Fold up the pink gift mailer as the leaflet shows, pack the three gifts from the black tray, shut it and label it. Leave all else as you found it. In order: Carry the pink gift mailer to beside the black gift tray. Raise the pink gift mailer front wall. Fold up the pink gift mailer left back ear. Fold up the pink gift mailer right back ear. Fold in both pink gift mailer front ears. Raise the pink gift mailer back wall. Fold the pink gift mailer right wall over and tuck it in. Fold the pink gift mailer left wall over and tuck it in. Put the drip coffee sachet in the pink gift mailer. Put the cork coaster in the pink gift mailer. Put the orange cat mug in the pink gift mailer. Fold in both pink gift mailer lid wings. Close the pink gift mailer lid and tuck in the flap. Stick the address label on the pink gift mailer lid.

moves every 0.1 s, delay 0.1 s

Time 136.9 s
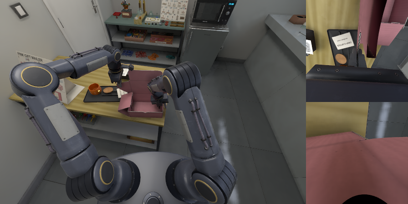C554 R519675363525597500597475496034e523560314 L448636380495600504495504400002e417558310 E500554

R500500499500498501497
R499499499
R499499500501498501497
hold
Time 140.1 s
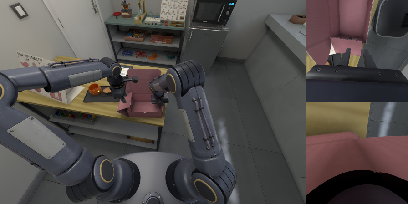C554 R518674363521598500598479498024e525559314 L463633349506599509499509400035e414544287 E500554

L529523475504500497500
L520533487502500498500
L511539498
L504526501
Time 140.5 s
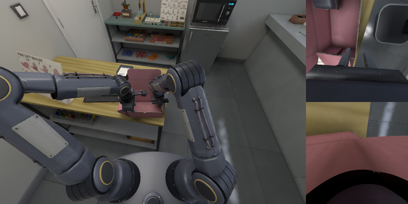C554 R518674364521598500598479498024e525559314 L473645341510599513499513401035e417544290 E500554

hold
L500499499
hold
hold
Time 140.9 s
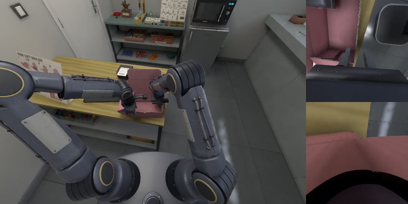C554 R518674363521598500598479498023e525559314 L474650341510599513499513401035e418546294 E500554

hold
hold
L499500499
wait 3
L504520502
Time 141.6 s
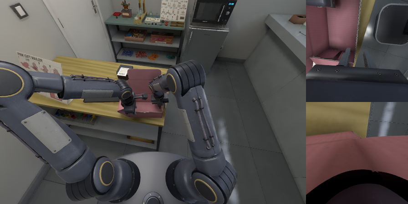C554 R518674363521598500598479498023e525559314 L474650341510599513499513401035e418546294 E500554

L506538504500500500465e506519532
L505534504e505518528
L503518502
L502507499
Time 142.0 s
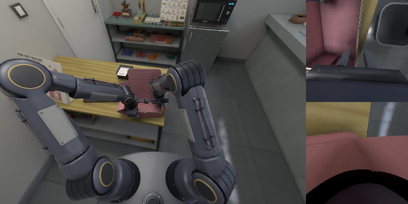C554 R518674363521598500598479498023e525559314 L475662343510599512499513401035e420551303 E500554

hold
hold
hold
hold
